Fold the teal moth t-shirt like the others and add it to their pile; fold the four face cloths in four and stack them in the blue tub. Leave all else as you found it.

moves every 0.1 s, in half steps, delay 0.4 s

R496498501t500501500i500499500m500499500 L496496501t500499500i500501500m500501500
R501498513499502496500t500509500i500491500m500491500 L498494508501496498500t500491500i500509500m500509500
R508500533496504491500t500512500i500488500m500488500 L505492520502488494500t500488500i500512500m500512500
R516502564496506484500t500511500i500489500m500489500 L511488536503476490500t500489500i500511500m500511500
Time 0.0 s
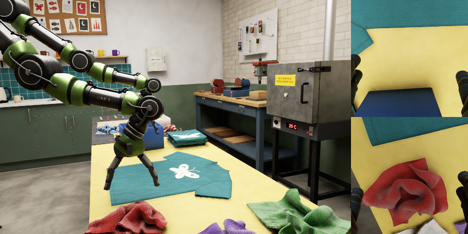C510 R462582437500600500599500517126t500425646i512574647m488574647e398496445 L455571562500600500401500483126t500575645i512426647m488426647e391484561

R522502590493510478500t500510499i500490499m500490499 L518484552503466488500t500489500i500511500m500511500
R521502609494512474500t500511500i500489500m500489500 L518480565504460486500t500489500i500511500m500511500
R517500618495514470500t500511500i500489500m500489500 L519476569502458486500t500489500i500511500m500511500
R510498622499516471500t500512500i500488500m500488500 L515476570502458486500t500489500i500511500m500511500
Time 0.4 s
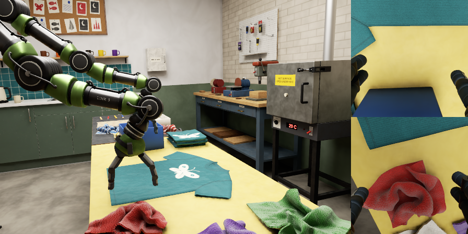C510 R463582440503600499599497516112t500435646i512564647m488564647e397497446 L456571564501600501402502479113t500566646i512436647m488436647e390484562

R501496622501516471500t500511500i500489500m500489500 L511476569501458488500t500489500i500511500m500511500
R493494622505518474500t500511500i500489500m500489500 L507476568503456488500t500489500i500511500m500511500
R485494622506518477500t500506500i500495500m500495500 L503476569501456488500t500489500i500511500m500511500
R475492622507518479500t500508499i500494499m500494499 L498478570501456490500t500496500i500503500m500503500
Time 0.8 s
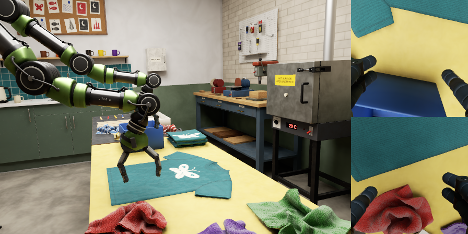C510 R467583458518598495598483509087t500447646i512551647m488551647e393500454 L460568574509600503410509458088t500553646i512448647m488448647e388487567

R465492621509518480500t500503500i500496500m500496500 L493478568501456490500t500487498i500510499m500510499
R455490618513520483500t500506499i500495499m500495499 L489478567498456491500t500497499i500503499m500503499
R448490615514520485500t500517497i500487498m500487498 L483482564498456491500t500487498i500511499m500511499
R439490608516520488500t500505500i500496500m500496500 L480482563498456493500t500503500i500499500m500499500
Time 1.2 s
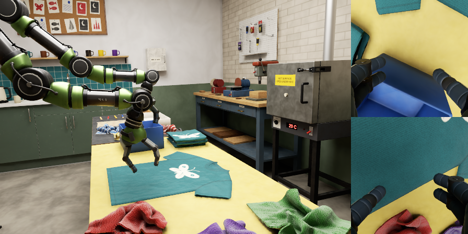C510 R467582479531595494595469498066t500458646i512541647m488541647e385505461 L461564586514599507424515436063t500540646i512461647m488461647e384490573

R430492604515520491500t500497501i500501501m500501501 L475484558497456495500t500504501
R423492598516520494500 L471484555495458495500
R416492594517520496500 L468488552495458495500
R408492586519520499500 L463490548495460497500t500501500
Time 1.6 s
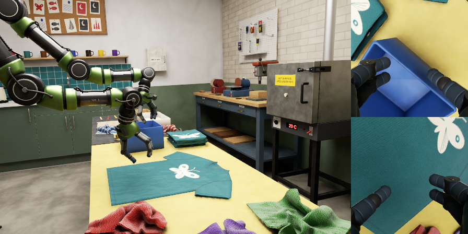C510 R459580502541591496590459483043t500471644i512531645m488531645e373510466 L459560599517598511447518417045t500531644i512468646m488468646e378494579

R403492580518520503500 L459490545493460496500
R399492573517520505500 L457492540492462498500
R394492568517518506500 L455494538492462498500
R389492560516518508500 L454494534492464500500
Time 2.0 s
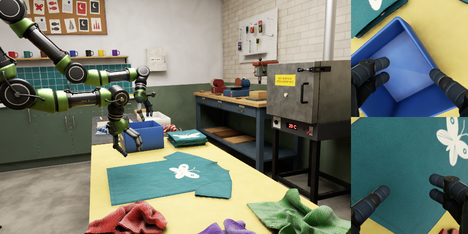C510 R447579517543590498586458471055t500463646i512535647m488535647e366512467 L455559608517598512467517407055t500537646i512465646m488465646e373497582

R385492553518518511500 L451496529490464499500
R383492546517518515500 L450496524490464499500
R380492539514516516500 L447498521490464499500
R380490533514516518500 L447498519489466501500
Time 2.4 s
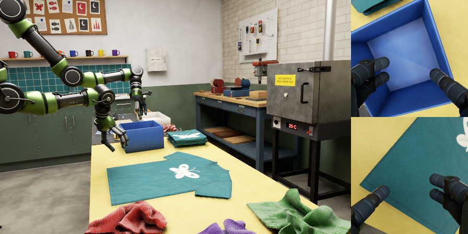C510 R430578530541591502583464457056t500463646i512536647m488536647e356515466 L448558615515598511489513401056t500537645i512464646m488464646e367501584

R378490526512516518500 L447498515487466501500
R377488520511514519500 L446498511487468501500
R376488516511514521500 L444498508487468501500
R376486509510514523500 L445498504487470501500
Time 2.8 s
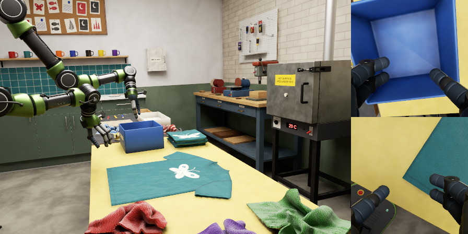C510 R410577538534594506580474446056t500463646i512536647m488536647e348518461 L440557620513599508510506401056t500537645i512464646m488464646e359505585

R375484503508514525500 L446498502487470501500
R375482497508512527500 L447498499487470503500
R376480493505510528500 L445498496485470502500
R377478487505510528500 L446496494485470502500
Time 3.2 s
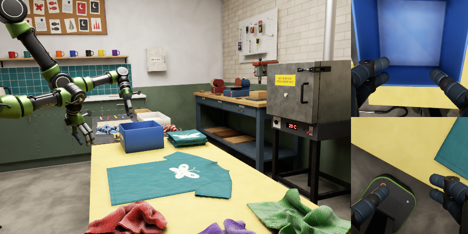C510 R386575542523597510576489436056t500463646i512536647m488536647e339519453 L430557622511599502531498405056t500537645i512464646m488464646e350509584

R378476483503510530500 L446496492485472502500
R386476479503510528500 L449494489485474502500
R396476477501508527500 L455494490487476501500
R415478478500506523500 L464494489489480501500
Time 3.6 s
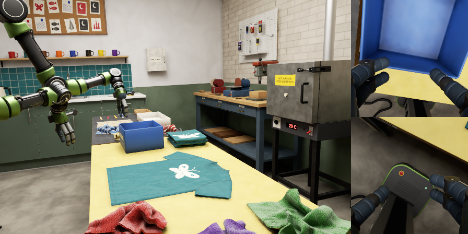C510 R365572542508599512572503431056t500463646i512536647m488536647e334519446 L421557622511599495548491413056t500537645i512464646m488464646e343512582

R436482483499504518500 L471496491492486500500
R458488487 L481496493494490500500
R479494493500502506500
R491498496
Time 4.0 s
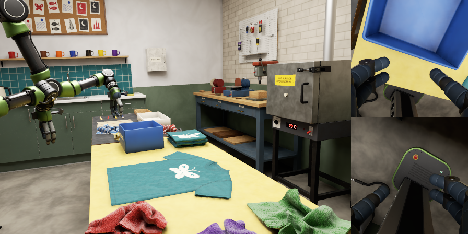C510 R348568539495599513568513428056t500463646i512536647m488536647e332518439 L414557621511599490559485420056t500537645i512464646m488464646e338514579

hold
hold
hold
hold
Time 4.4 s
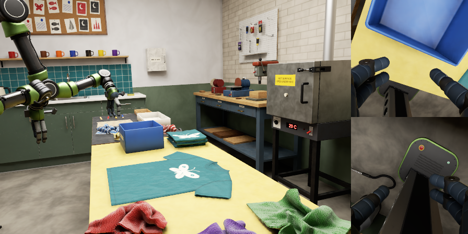C510 R341566537489599513566517427056t500463646i512536647m488536647e331518435 L411556620511598487563483425056t500537645i512464646m488464646e335515577

hold
R497498497 L497496495
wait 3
R499500498
B503501497
B510502489
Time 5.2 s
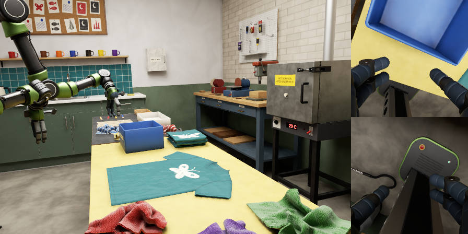C510 R341566537489598513566517426056t500463646i512536647m488536647e331518435 L411556620511598487563483425056t500537645i512464646m488464646e335515577

B520503478
B530505467
B539506457
B547507449
B553507442
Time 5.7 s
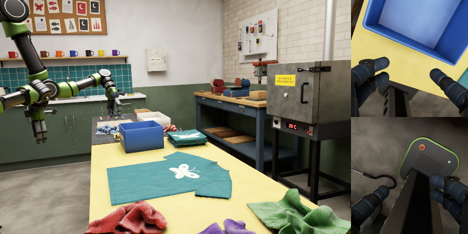C510 R342566537489599513565517426056t500463646i512536647m488536647e332518435 L413556619511598487562482424056t500537645i512464646m488464646e338515578

B557508437
B559508434
B559508434
B558508435
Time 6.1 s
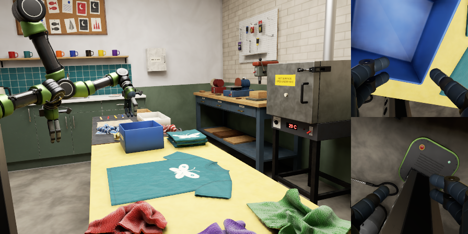C510 R365566537491599515553517417056t500463646i512536647m488536647e342518438 L447556608509598485551482416056t500537645i512464646m488464646e371515577

B556507438
B551507444
B544507451
B536506459
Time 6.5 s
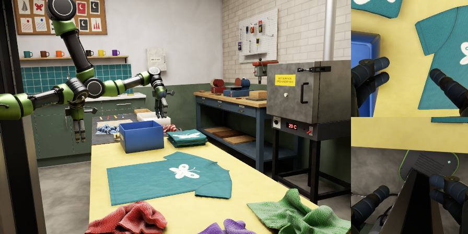C510 R393566533493599516539517409056t500463646i512536647m488536647e351518439 L485556589506598484536483408056t500537645i512464646m488464646e400515573

B528504469
B518503480
B508502491
hold
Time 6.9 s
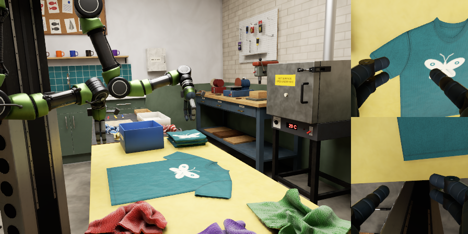C510 R421566523496598517521517404056t500463646i512536647m488536647e363518438 L522556561503599483518483403056t500537645i512464646m488464646e437515560

hold
hold
hold
hold
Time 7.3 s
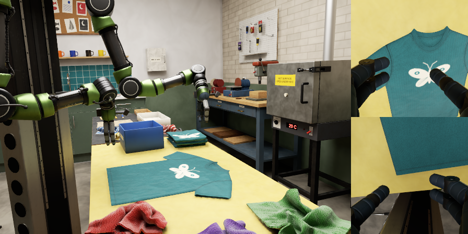C510 R428566519497598517516517403056t500463646i512536647m488536647e365518438 L531556552502599483514483402056t500537645i512464646m488464646e443516557

hold
hold
hold
hold
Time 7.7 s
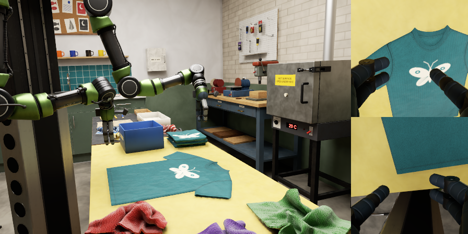C510 R427566520497599517517517403056t500463646i512536647m488536647e365518438 L530556553503598483514483402056t500537645i512464646m488464646e444515557

R497514499497498499500 L497518497502498499500
R497530497493496498500 L498542494506496500500
R497550497491494497500 L497572490511494503500
R496564495487494498500 L496590489513492502500
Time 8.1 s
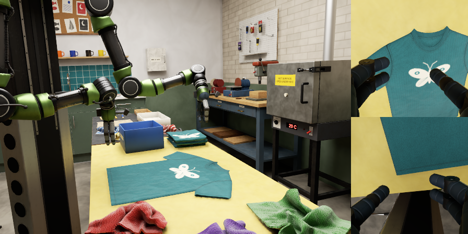C510 R428566519497598517517517403056t500463646i512536647m488536647e365518438 L530556553502598483514483402056t500537645i512464646m488464646e444515557

R494574495484492497500 L494604487516490503500
R494576495484492497500 L494606487515490502500
R494572495486492496500 L494600489515492502500
R494564495489492497500 L495588491513492500500
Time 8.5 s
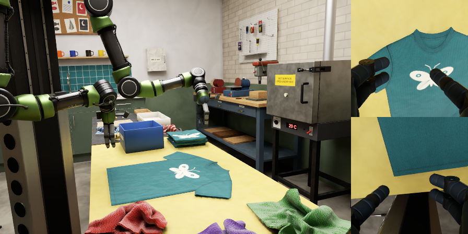C510 R427570519498599514518514403056t500463646i512536647m488536647e366518439 L530562552502599486516485402056t500537645i512464646m488464646e443516556

R497550497491494497500 L498570492511494501500
R497536497493496498500 L496550493508496499500
R497520499 L498528494
L497512497502498499500
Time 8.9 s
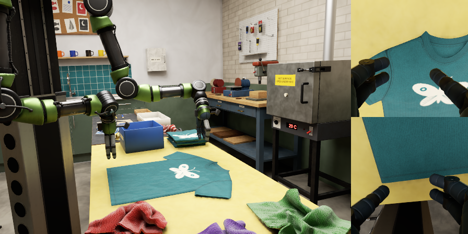C510 R427583518499600505523505403056t500463646i512536647m488536647e369518440 L530580550501600494521494402056t500537645i512464646m488464646e441516554

L497502499
hold
hold
R497516499 L496516499
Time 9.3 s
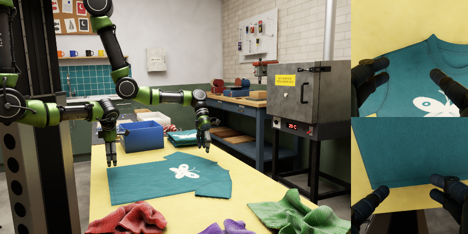C510 R427590518500600500526500403056t500463646i512536647m488536647e370519441 L530590549500600500524500403056t500537645i512464646m488464646e442516553

R497534499 L493532498
R497548499 L491546497
R498548501 L491548497
R498538501 L493538498
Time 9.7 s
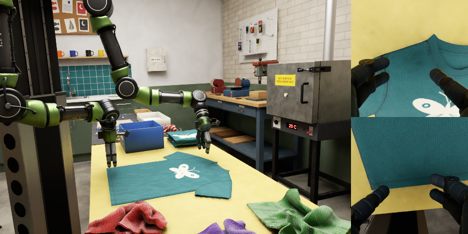C510 R427591518500600500526500403056t500463646i512536647m488536647e370519442 L530591549500600500524500403056t500537645i512464646m488464646e442516553

R498524501 L496522499
R498514501 L497512499
R497510499 L497508499
R497508499 L497508499
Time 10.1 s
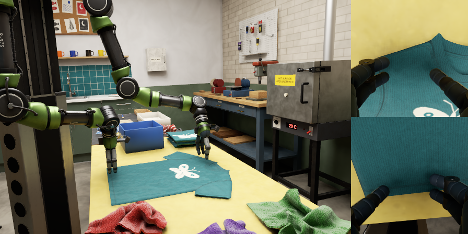C510 R427598518500600500526500403056t500463646i512536647m488536647e371519443 L528598549500600500524500403056t500537645i512464646m488464646e443516554

R497508499 L500506500
L498504501
hold
hold
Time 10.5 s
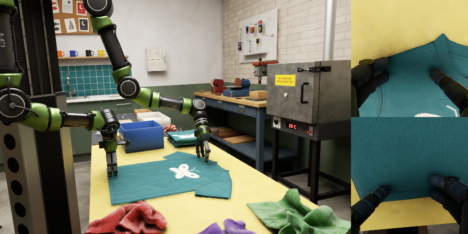C510 R427601518500600500526500403056t500463646i512536647m488536647e372519443 L528601549500600500524500403056t500537645i512464646m488464646e443516554

L497498499
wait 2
R499502498 L499500498
R499504498m500501500 L497502499
L497502499
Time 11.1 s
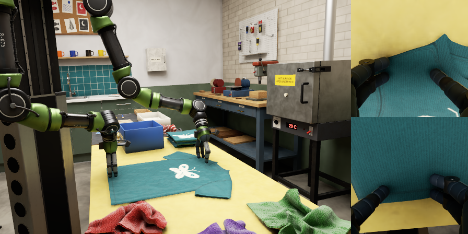C510 R427602518500600500526500403056t500463646i512536647m488536647e372519444 L528602549500600500524500403056t500537645i512464646m488464646e444515554

R497506499i500501500 L497504499
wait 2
Lm500500501
Rm500502500
hold
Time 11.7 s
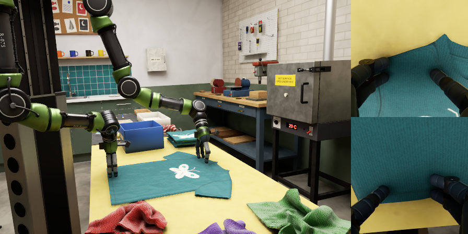C510 R427602518500600500526500403056t500463646i512535647m488535646e373519444 L528602549500600500524500403056t500537645i512464646m488464646e444515554

Ri500501500
Rt500501499m500501500 Lt500499500i500501500
Rt500505499i500496500m500496500 Lt500495500i500505500m500505500
Rt500505500i500495500 L498504501500500500500
Rm500496501 Lt500495500
Rt500504501i500495501m500496501 Lt500495500i500505500m500505500
Rt500505500m500496500 Lt500495500m500505500
Ri500495500m500495500 Lt500495500i500504500
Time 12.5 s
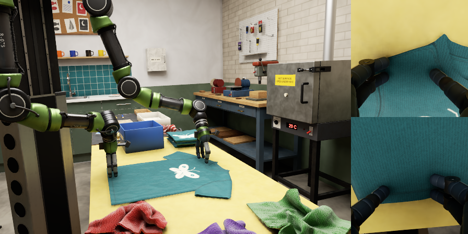C510 R427602518500600500526500403055t500464645i512536646m488535646e373519444 L528602549500600500524500403055t500536645i512465646m488464646e444515554

Rt500505500i500495500m500495500 Lt500495500i500505500m500504500
Rt500505500i500495500 Lt500495500m500504500
Rt500505500i500495500m500495500 Lt500495500i500504500m500504500
Rt500505500i500495500 Lt500495500i500504500m500504500
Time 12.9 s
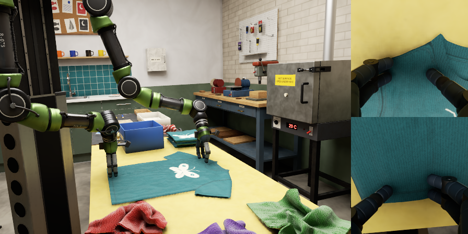C510 R427602518500600500526500403046t500469646i512532647m488532647e373519444 L529602549500600500524500403045t500531645i512470646m488469646e445515554

Rt500505500i500495500m500496500 Lt500495500i500504500m500504500
Rt500505500i500495500m500496500 Lt500495500i500504500m500504500
Rt500505500i500495500m500496500 Lt500495500i500504500m500504500
Rt500505500i500495500m500496500 Lt500495500i500504500
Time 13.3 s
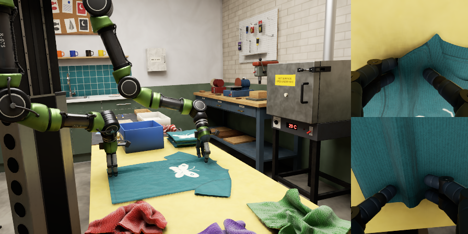C510 R427602518500600500526500403037t500474645i512528647m488528646e373519444 L529602549500600500524500403036t500527645i512475646m488473646e445515554

Rt500505500i500495500m500496500 Lt500495500i500504500m500504500
Rt500504500i500495500m500496500 Lt500496500i500504500m500503501
Rt500504500i500495500 Lt500496500i500504500m500503501
Rt500504500i500495500m500497500 Lt500496500i500505500m500504500
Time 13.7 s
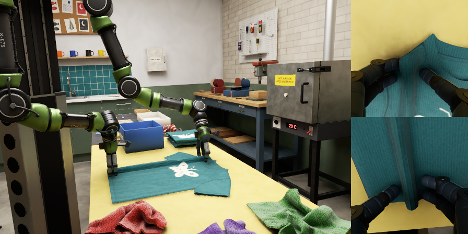C510 R427602518500600500526500403027t500479645i512523646m488524646e373519444 L529602549500600500524500403027t500522645i512479646m488477646e445515554

Rt500504500i500496500m500497500 Lt500496500m500504500
Rt500504500i500496500m500497501 Lt500496500i500505500m500504500
Rt500504500i500496500m500497501 Lt500496500i500505500m500504500
Rt500504500i500496500m500497500 Lt500496500i500505500m500504500
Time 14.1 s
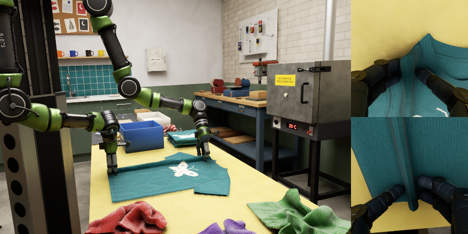C510 R427602518500600500526500403018t500484645i512518646m488519646e373519444 L529602549500600500524500403019t500517645i512483646m488480646e445515554

Rt500504500i500496500m500496500 Lt500496500i500505500m500504500
Rt500504500i500496500m500496500 Lt500496501i500505500m500504501
Rt500504500i500495500 Lt500496501i500505500m500504501
Rt500504500m500496500 Lt500496500i500506500m500504500
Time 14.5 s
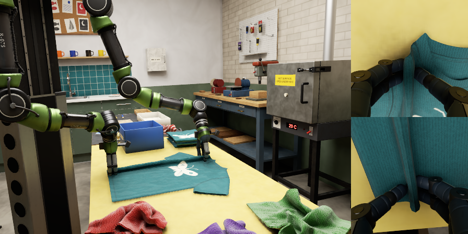C510 R427602518500600500526500403010t500488645i512514646m488516646e373519444 L529602549500600500524500403010t500513645i512488647m488484646e445515554

Rt500504500i500495500m500496500 Lt500500499i500507500m500506500
Rt500499500i500497500m500496500 Lt500500499i500508499m500506499
Rt500500499i500499499m500495500 Li500503498m500506499
Ri500499499m500495500 Lm500507499
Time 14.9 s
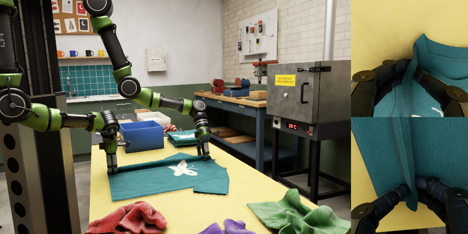C510 R427602518500600500526500403003t500492645i512512647m488512646e373519444 L529602549500600500524500403003t500509646i512492647m488488647e444515554

Rm500495500
Rm500499500 Lt500494497i500507497m500505498
Rt500510495i500492496m500492496 Lt500484492i500515493m500511494
Rt500519490i500484493m500485492 Lt500476486i500522489m500518490
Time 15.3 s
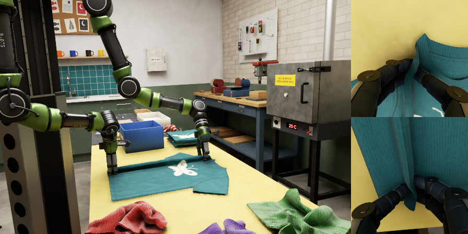C510 R427602518500600500526500403001t500492645i512511647m488509647e373519444 L529602549501600500524500403002t500511646i512494648m488491647e444515554

Rt500525485i500480490m500480489 Lt500474485i500523488m500520489
Rt500523486m500481490
Ri500483492m500481491
hold
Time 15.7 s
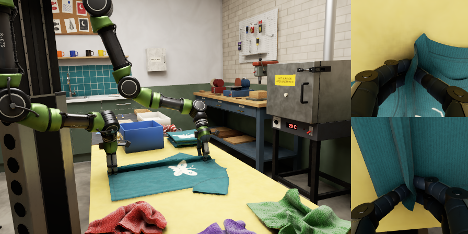C510 R427602518500600500526500403000t500493644i512509646m488508646e373519444 L529602549500600500524500403000t500511645i512494647m488493646e445515554

Rt500522487
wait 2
R497492499 L497492499
R496480495 L498480494
R500466485 L502466487
R503458476 L507456477
R506454467 L509452468
R506454460502500499500 L509452462497500499500
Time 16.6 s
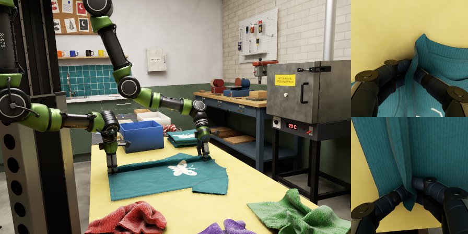C510 R427602518500600500526500403000t500494644i512507645m488507646e373519444 L528602549500600500524500403000t500510645i512494647m488493646e444515554

R508454458 L510452459
R510454459503500501500 L510454459496500499500
R510456459503500501500 L510454459
R510456459 L511456461496500499500
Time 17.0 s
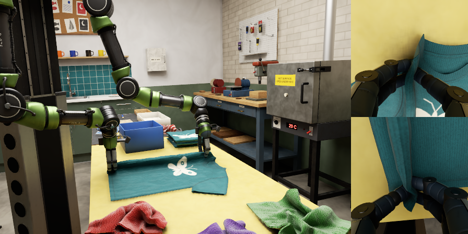C510 R428596515500600501526501403000t500494644i512507645m488507646e370519441 L530596546500600500524500403000t500510645i512494647m488493646e443516553

R508458458503500501500 L511454461
R510456457 L510454459
R510456459 L512454458497500499500
R510456459502500499500 L512456458
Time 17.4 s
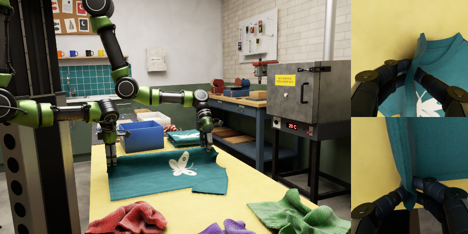C510 R430587507499600503526503403000t500494644i512507645m488507646e364518439 L532587538501600498524498403000t500510645i512494647m488493646e442516551

R508456460 L513456460496500499500
R510456457503500501500 L510454459
R510456457503500501500 L510454459496500499500
R510456457 L510454459
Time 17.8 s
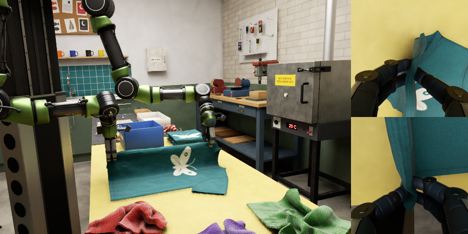C510 R432581501499600504526504403000t500494644i512507645m488507646e362518439 L534581532501600497524497403000t500510645i512494647m488493646e443516550

R510456459 L512454458497500499500
R510456459503500501500 L511454461497500499500
R510456459 L510456459
R508458460 L511456461496500499500
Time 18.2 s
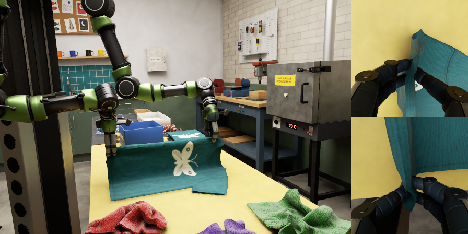C510 R434573494499600506526506404000t500494644i512507645m488507646e359517440 L536573525501600495524495403000t500510645i512494647m488493646e445515549

R507460462502500499500 L511458463
R506464467 L509462468
R506472473 L507470475497500499500
R504478480 L504478480
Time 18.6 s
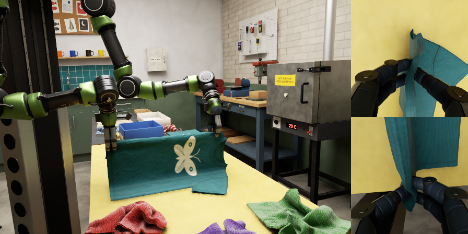C510 R436565486498600507526508404000t500494644i512507645m488507646e358517443 L538565517502600494524494403000t500510645i512494647m488493646e447514547

L503486489
hold
hold
hold
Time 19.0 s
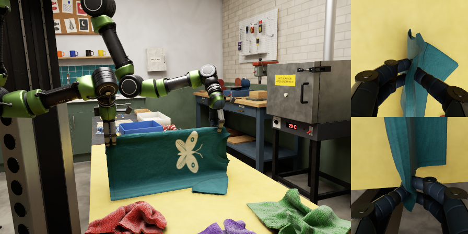C510 R437560481498600508526508404000t500494644i512507645m488507646e358517444 L540560512502600492524492403000t500510645i512494647m488493646e449514546

hold
hold
hold
hold
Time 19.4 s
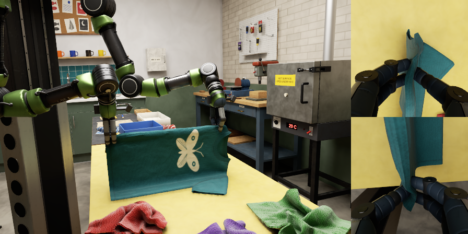C510 R438558479498600508526508404000t500494644i512507645m488507646e359517445 L541558511502600492524491403000t500510645i512494647m488493646e450514545

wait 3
R495502506498500501500 L496502508
R492506515496500499500 L492506515
R489512526493500498500 L489512526
R486518534491498497500 L487516533497500499500
R486520536491500497500 L488520535
R486524536491500497500 L486522536497500499500
R486526536491500497500 L488526535496500499500
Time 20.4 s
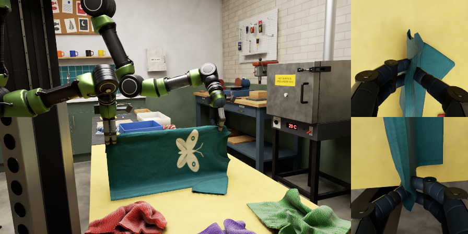C510 R437559481498600507526507404000t500494644i512507645m488507646e359517444 L540559512502600492524491403000t500510645i512494647m488493646e449514546

R487528533491500497500 L487528533496500499500
R487530533491500497500 L489530531493500498500
R489530531491500499500 L489530531493500498500
R489530531493500498500 L489530531493500498500
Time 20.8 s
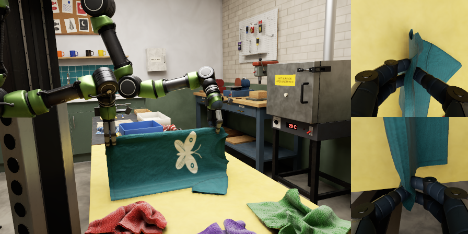C510 R435563487500600501526501403000t500494644i512507645m488507646e359517441 L538563518503599490524490404000t500510645i512494647m488493646e446515548

R489532531493500498500 L489530531495500497500
R487532531492500496500 L489530531495500497500
R487532531491500497500 L489532531495500497500
R488532529491500497500 L489532531493500498500
